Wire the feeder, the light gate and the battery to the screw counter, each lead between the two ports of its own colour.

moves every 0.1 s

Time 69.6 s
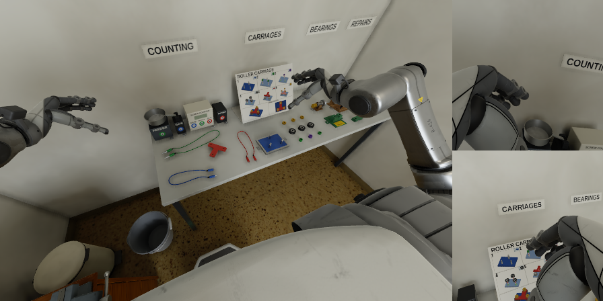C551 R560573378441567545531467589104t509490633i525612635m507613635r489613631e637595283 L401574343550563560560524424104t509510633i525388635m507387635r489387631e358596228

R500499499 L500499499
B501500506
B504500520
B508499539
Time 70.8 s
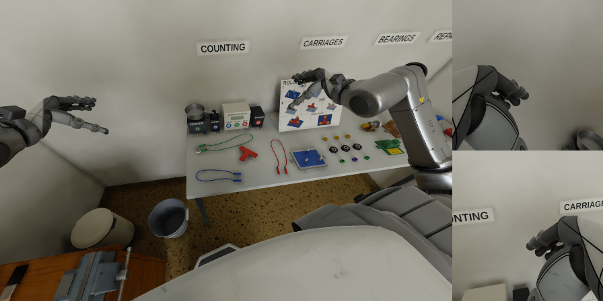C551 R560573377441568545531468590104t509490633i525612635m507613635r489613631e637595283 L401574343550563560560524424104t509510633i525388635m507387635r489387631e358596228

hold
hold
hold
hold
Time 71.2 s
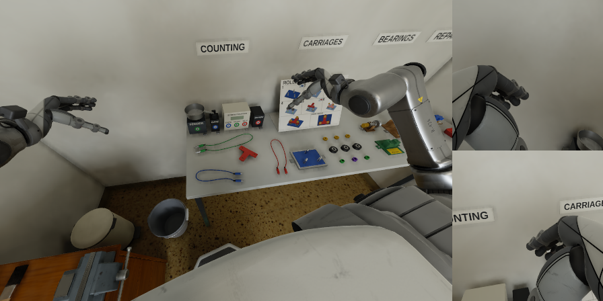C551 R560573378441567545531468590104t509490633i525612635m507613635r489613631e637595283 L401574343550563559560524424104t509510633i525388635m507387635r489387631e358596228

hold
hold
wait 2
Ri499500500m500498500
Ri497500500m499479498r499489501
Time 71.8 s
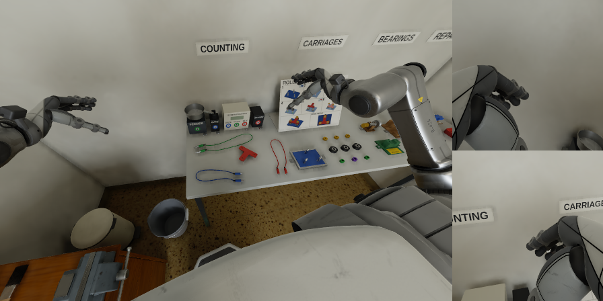C551 R560573378441567545531468590104t509490633i525612635m507612635r489613631e637595283 L401574343550563559560524424104t509510633i525388635m507387635r489387631e358596228

Ri494500500m498453484r499455493
Ri493500499m500441458r500436468
Rm501457453r501445443
Rm502481465r502474448
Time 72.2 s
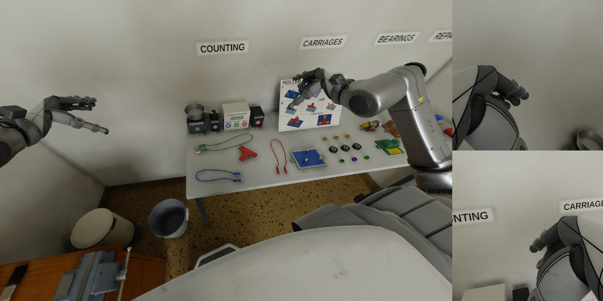C551 R560573378441567545531468590078t509490633i518612634m505556608r487557614e637595283 L401574343550563560560524424104t509510633i525388635m507387635r489387631e358596228

hold
Rm500498493
Rm500500495r500500498
R497502499t501505501i500491502
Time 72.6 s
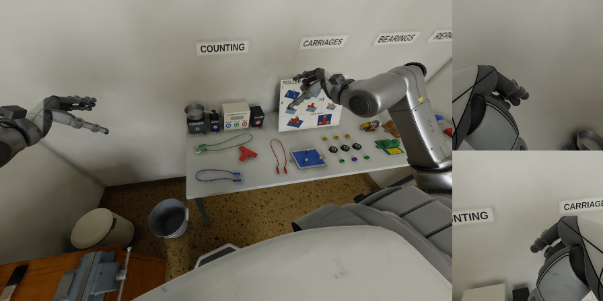C551 R560573378441567545531468590073t509490633i517612634m506547583r489544572e637595283 L401574343550563559560524424104t509510633i525388635m507387635r489387631e358596228

R492507500499498499500t501508501i499488502
R483515502498496498500t502511500i500486501
R474525504497494497500t502511500i500488499
R467533505496493497500t502510499i500490495
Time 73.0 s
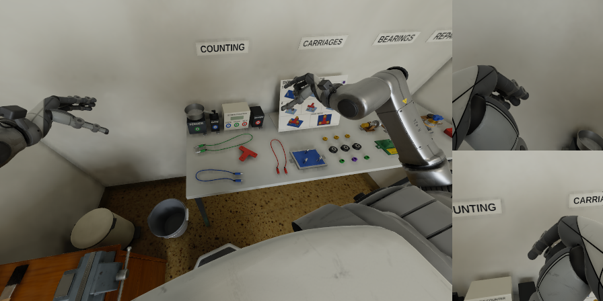C551 R553580379441570540525469592054t511501634i517597635m506547580r489544572e635596287 L401574343550563560560524424104t509510633i525388635m507387635r489387631e358596228

R463537505496492497500t502509496i500490492
R461539505496492496500t502510493i499491490e483514522
R460539505495491496500t502510490i500491492e480515524
R460539506495491496500t502510492i500490496e478515525
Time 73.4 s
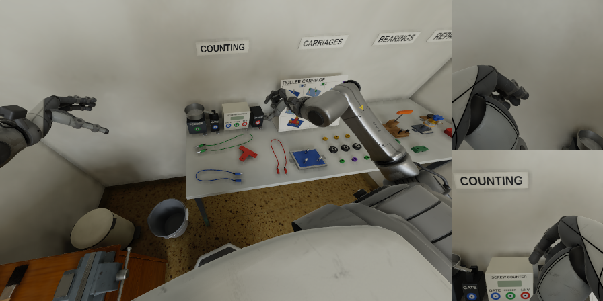C551 R537597381441575528512474596035t513514627i516583625m506547580r489544572e629601295 L401574343550563559560524424104t509510633i525388635m507387635r489387631e358596228

R460539506495491496500t502510495i501490499
R460539506496492496500t501508498i501489500
R460539506496492496500t501506499i501495500
R460540506496491496500t501504500i501496500e470518521
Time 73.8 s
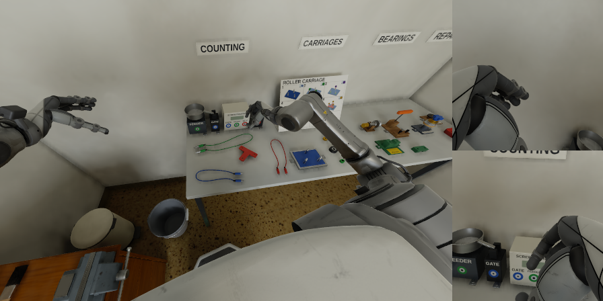C551 R520614383443580516499480598019t515524622i518572624m507547580r489544572e619607305 L401574343550563560560524424104t509510633i525388635m507387635r489387631e358596228

R460539506495491496500t500504500
R460539506495491496500i500498500
R460539506496492496500t501505500
R460540506496492497500t500503500i500496499r500500499e464515518
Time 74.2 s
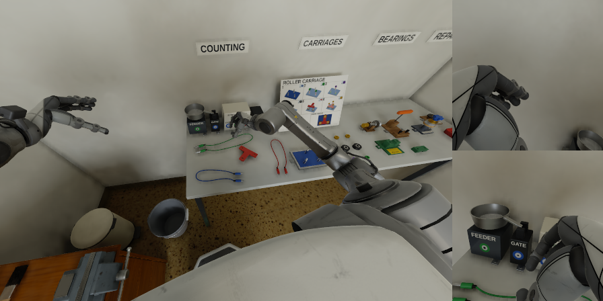C551 R505629385446584504487487598015t516528622i518570624m507547580r489544572e606613313 L401574343550563560560524424104t509510633i525388635m507387635r489387631e358596228

R460540506496492497500t501509498i502490496m500500498r500500497e462514518
R460539506496492496500t500501500i500500499m500500501r501500500e462511518
R462537506496492496500i499503501m500500501r500500501e462508518
R466533505496493497500e465506515
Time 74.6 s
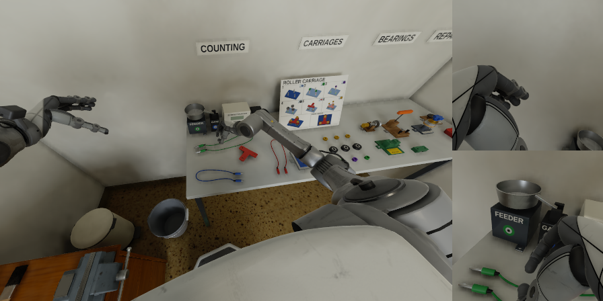C551 R487648388452587491473495596009t517533622i519568623m507547580r490543571e591617320 L401574343550563560560524424104t509510633i525388635m507387635r489387631e358596227

R472527504497494498500e469505512
R479520503498496498500
R486514502499497499500
R492508501
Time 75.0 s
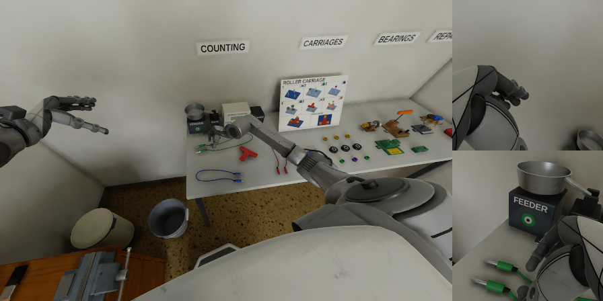C551 R478657389455588485467499594011t517531622i518570624m507547580r489544572e582619324 L402574343550563560560524424104t509510633i525388635m507387635r489387631e358596227

R498503500500500500500
hold
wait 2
R500499499
hold
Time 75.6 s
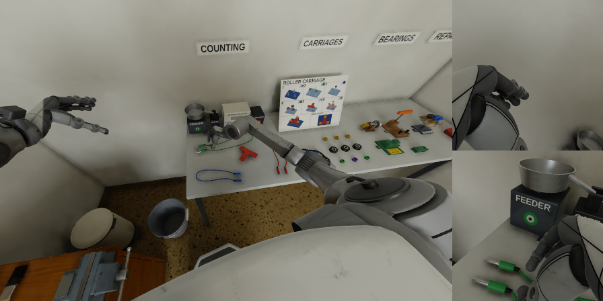C551 R477658389455588484466500594011t517531622i518570624m507547580r489544572e581619324 L401574343550563560560524424104t509510633i525388635m507387635r489387631e358596227

R500498499
hold
R501498499
hold
hold
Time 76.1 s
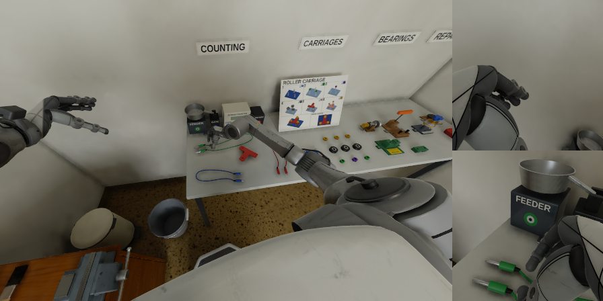C551 R477658389455588484466500594011t517531622i518570624m507547580r489544572e581619324 L401574343550563560560524424104t509510633i525388635m507387635r489387631e358596227

R496503497500499500500
R491508495
R485513494500499500500
R482515493500498500500
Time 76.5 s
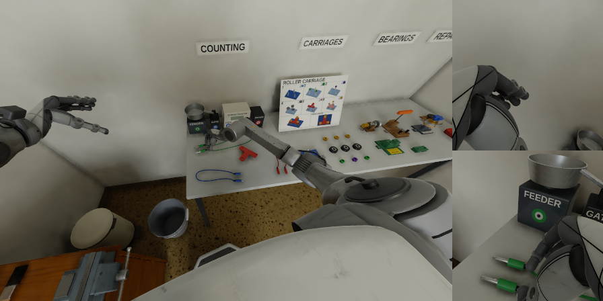C551 R473661387455588483465500594011t517531622i518570624m507547580r489544572e578620324 L401574343550563560560524424104t509510633i525388635m507387635r489387631e358596227

R484514494
R489513495500499500500
R493513496
R496512498t500502500i500498500e491506496
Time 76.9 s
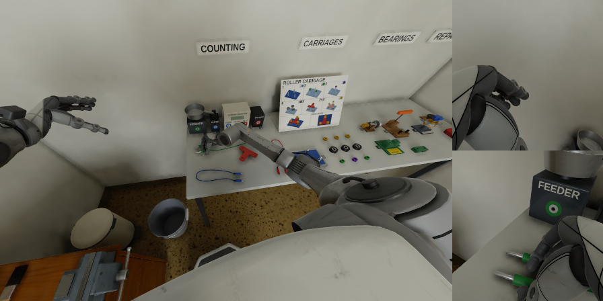C551 R467668385456588482463500593011t517531622i518570624m507547580r489544572e573622323 L402574343550563560560524424104t509510633i525388635m507387635r489387631e358596227

R499511498t501505500i501495500
R499509498i501495500
R500508499t501505500i501496500
Rt500504500i500496500
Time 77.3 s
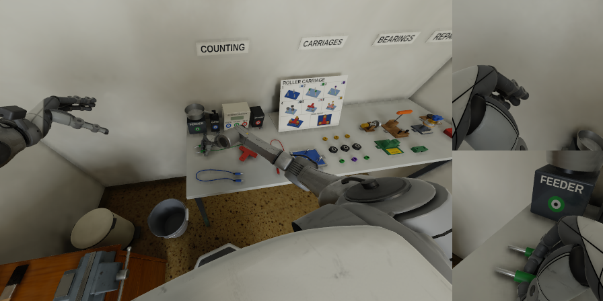C551 R466671386455588483463500593004t517536622i519564623m507547580r489544572e571624323 L401574343550563560560524424104t509510633i525388635m507387635r489387631e358596228

Ri500496501
Rt500501500i500498499
Rt500506498i501494497m500500497r500500497
Rt501511496i502490494
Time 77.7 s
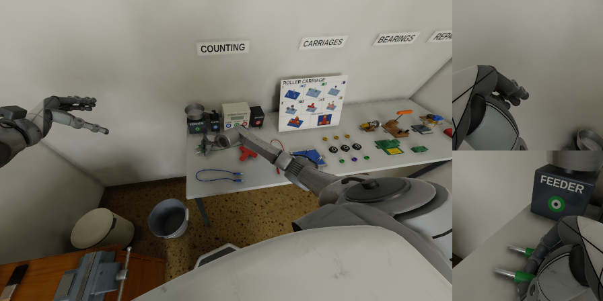C551 R466671386456588483463500593002t518537621i519563623m507547579r489544570e571624323 L401574343550563560560524424104t509510633i525388635m507387635r489387631e358596228

Rt501512497i502489495m500500496r500500497
Rt501511497m500500497r500500497
Rt500511498m500500497r500500497
Rt500511497m500500497r500500497
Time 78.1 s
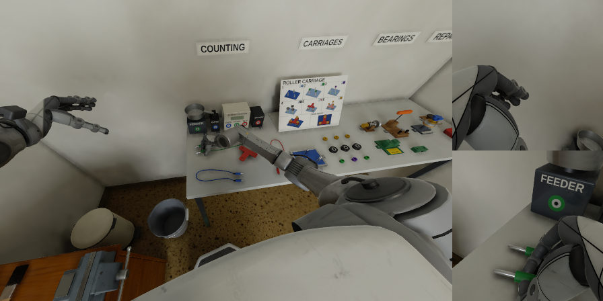C551 R467671386456588482463500593001t518537621i520562622m507547575r489544566e571624323 L401574343550563560560524424104t509510633i525388635m507387635r489387631e358596228

R501502500t501511497m500500497r500501497
R501495500t501511497m500500497r500501497
R502487500t501511497m500500497r500501497
R505480501500502500500t501509498i501491496m500500497r500501497
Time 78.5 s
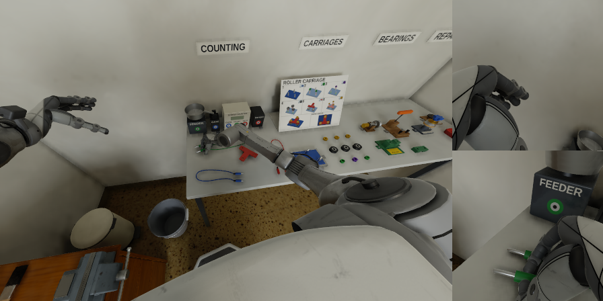C551 R467669385456588482463500593001t518538621i520562623m507547572r489545563e572623323 L401574343550563559560524424104t509510633i525388635m507387635r489387631e358596227

R509479502500505500500t500505499i500495498m500500497
R514482504499511501500t500503499i500496498m500501497r500501498
R518487505499516501500t500504499r500501499e505507491
R520490507499519501500t500505499e503509488
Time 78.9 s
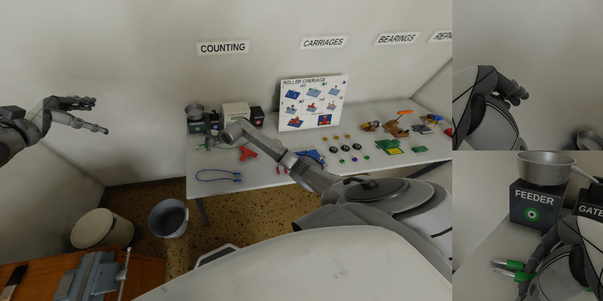C551 R472662388453588488477501597002t518537622i519563623m507548568r489546561e576623322 L402574343550563560560524424104t509510633i525388635m507387635r489387631e358596227

R520491507499519501500t500506498i501494497e501509489
R521491508498520501500t500508497i501493496e499508490
R521492507498520500500t501509497i502491496e497508491
R521492507499520500500t501510496i502490495e496507492
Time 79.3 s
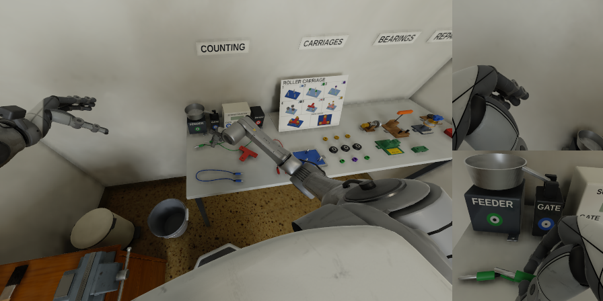C551 R481658392450587501509504600002t518538621i519562623m507548568r489546560e576627317 L401574343550563560560524424104t509510633i525388635m507387635r489387631e358596227

R520493507499520500500t501512496i502489495e498503496
R520493508498520500500t501511496e510485515
R520495508498519500500t501512496i502489495e521467531
R522496509499519501500t501512496e521460535
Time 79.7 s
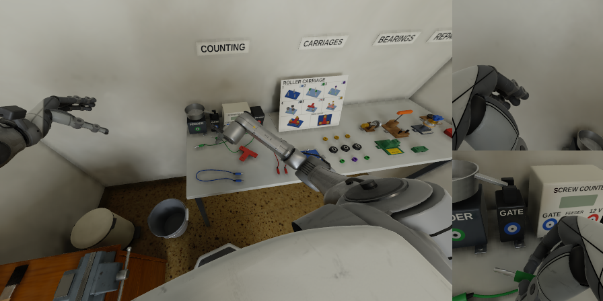C551 R489656396452586514537506593001t518538621i519562623m507548568r489546560e581622321 L401574343550563560560524424104t509510633i525388635m507387635r489387631e358596227

R523497508499520501500t501512496e514464530
R523497508498520500500t501512496i502488494e507471524
R521498508498520500500t501512496e501478519
R520499508498520501500t501512496e497483515
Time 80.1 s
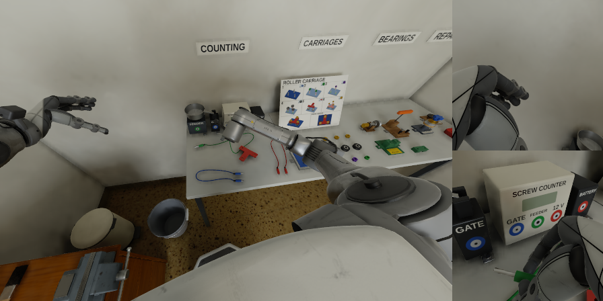C551 R498655400456586524559508580001t518538621i520562623m507548568r489546560e585609331 L401574343550563560560524424104t509510633i525388635m507387635r489387631e358596227

R521501508498520501500t501512496e495487512
R521502508498519500500t500510497i501490496e493491510
R521503508498519500500t501511496i502489495e492493509
R520503508498519500500t501512496i502488494e491490511
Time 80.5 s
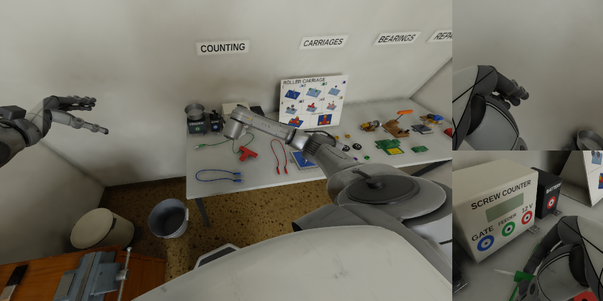C551 R507656404463586534579510560001t518538622i519562623m507548568r489546560e584605335 L401574343550563560560524424104t509510633i525388635m507387635r489387631e358596227

R520504508498520501500t501513496i503487494e491485514
R520504509498520501500t501513496i502487494e490482515
R519504509498519500500t501513495e489483515
R516505510498518500500t501513495e485486514
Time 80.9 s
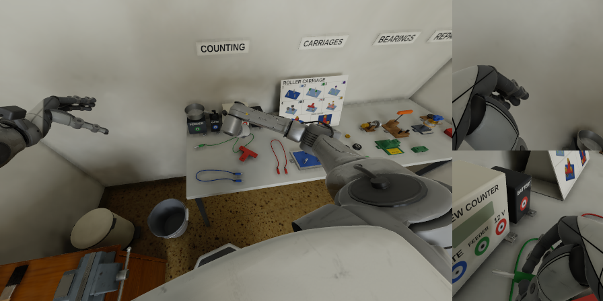C551 R516659409474587542594513532000t518539622i521562624m507548568r489546560e581598340 L401574343550563560560524424104t509510633i525388635m507387635r489387631e358596227

R512506512498518500500t501513495e482490512
R507506512498515500500t501511496i501489494e479491511
R502506510499512500500t501510497i500490495e479491510
R501504507500508500500t501508497i500491496e483492508
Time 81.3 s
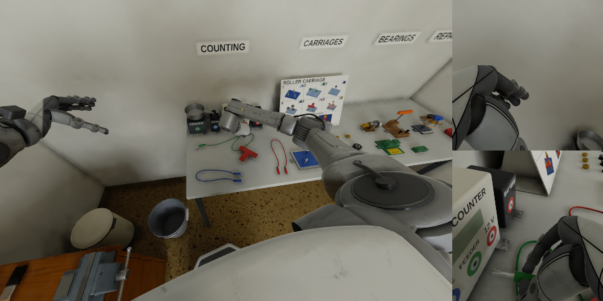C551 R519662413482588544598514513001t518538622i521562624m507548568r489546560e574594345 L401574343550563560560524424104t509510633i525388635m507387635r489387631e358596227

R500502504500505500500t501507497i500492496e487495506
Rt500505498i500495497e492497504
R500499500
Rt501506498
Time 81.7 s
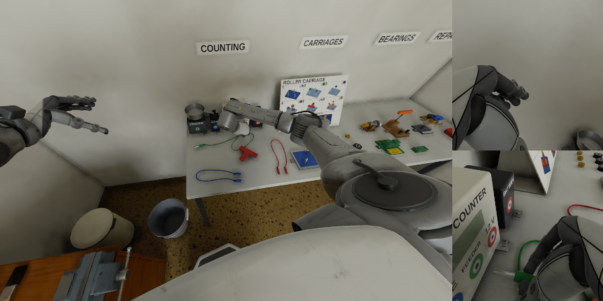C551 R519662415484588545599514509002t518537622i519562623m507548568r489546560e571592346 L402574343550563560560524424104t509510633i525388635m507387635r489387631e358596227

hold
R501499500
R500499504500499500500
R500499509500498501500e494494504
R500499510500498500500e493492505
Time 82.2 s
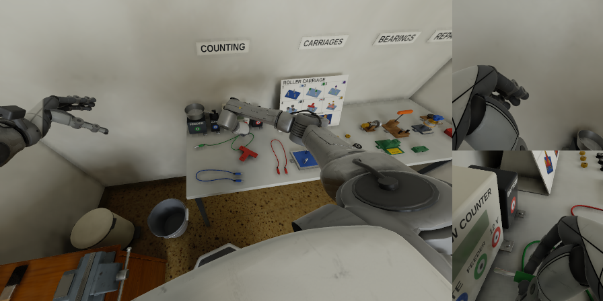C551 R518662416483588545599514510002t518538622i519563623m507548568r489546560e571591347 L402574343550563560560524424104t509510633i525388635m507387635r489387631e358596227

R501498509500498500500t500507498i501493497e494492505
R500498507t500506498i501494498e494493504
R500499506t500506498e493493504
R499499504t500506498e492494504
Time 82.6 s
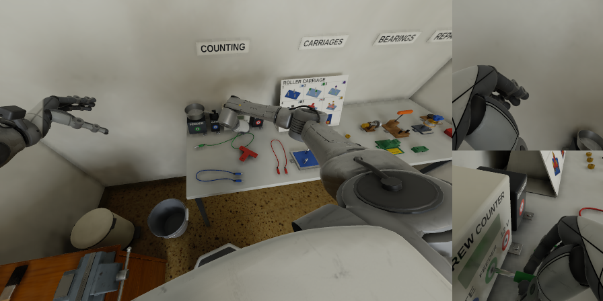C551 R518662420482588544598514512002t518538622i519563624m507548568r489546560e569588349 L402574343550563560560524424104t509510633i525388635m507387635r489387631e358596227

R499499504t500506498e493495503
Re495497502
hold
hold
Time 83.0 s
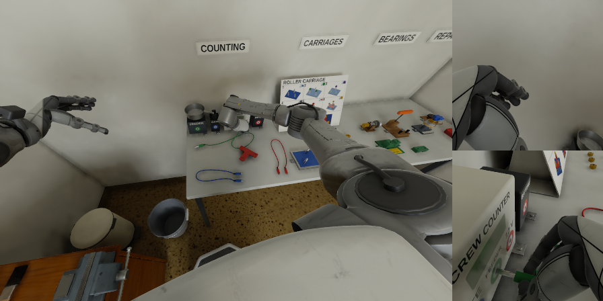C551 R518662422482588544598514512002t518538622i519562624m507548568r489546560e568586350 L402574343550563560560524424104t509510633i525388635m507387635r489387631e358596227

hold
R500499503t501510496i502490495m500500501
R500499508t501515494i503486492
R499499510t501515494
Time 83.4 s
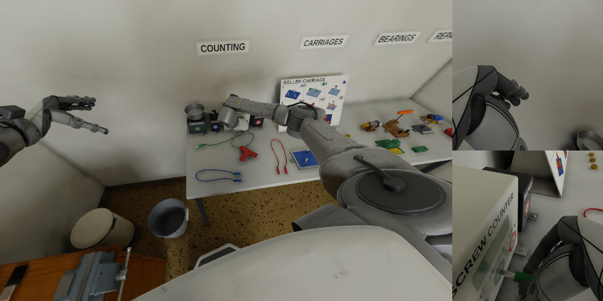C551 R518662423482588544598514512001t518538622i519562623m507548568r489546560e566586350 L402574343550563560560524424104t509510633i525388635m507387635r489387631e358596227

R499499510t501515495i503486493
R499499512t501518493i503483491m500500499
R499500513t502521492i503480489
R499500513t502524490i503479487
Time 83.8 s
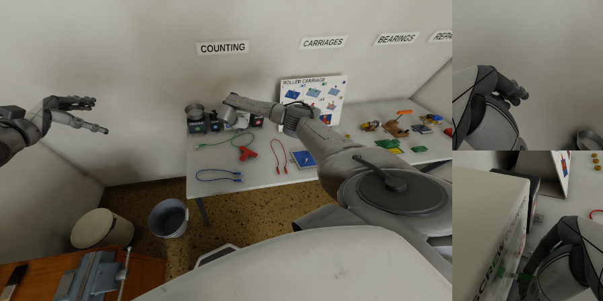C551 R517662428482588544598514512000t518538621i519561622m507548568r489546560e563586351 L401574343550563560560524424104t509510633i525388635m507387635r489387631e358596228

R499501513t503527487i505477485
R499501509t503530484i506474482
R500501505t503531483i506473481
Rt503531484
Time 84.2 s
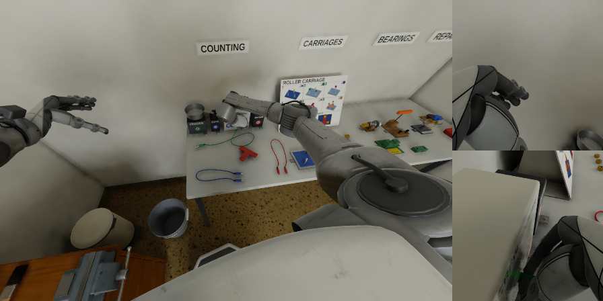C551 R516662430482588544598514512000t518538621i519561622m507548568r489546560e561585352 L401574343550563560560524424104t509510633i525388635m507387635r489387631e358596228

Rt503531484
R501501503t503531484
R501500501t503531484
R501500499t503531484
